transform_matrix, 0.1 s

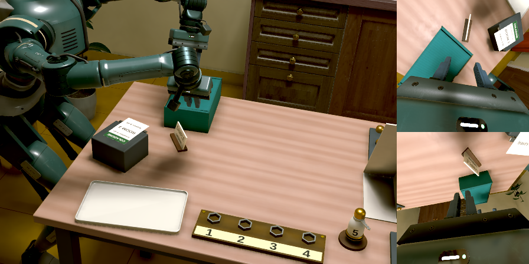R 561 -262 176, 3 53 -85, -100 5 0, 13. L 499 -90 176, -4 -39 -92, -88 -42 22, 54. Base. Camera 781 -1567 977, -13 82 -56, 98 18 4
right matrix: -0.047 -0.998 0.029 0.561 -0.848 0.055 0.527 -0.262 -0.528 0.000 -0.850 0.176; gripper: 0.013
left matrix: 0.474 -0.880 -0.040 0.499 -0.819 -0.424 -0.387 -0.090 0.323 0.216 -0.921 0.176; gripper: 0.054
base: 0.000 0.000 0.000

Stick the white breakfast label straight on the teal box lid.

right matrix: -0.048 -0.998 0.027 0.562 -0.849 0.055 0.526 -0.263 -0.527 0.002 -0.850 0.176
left matrix: 0.145 -0.989 -0.034 0.484 -0.893 -0.116 -0.434 -0.112 0.425 0.094 -0.900 0.176
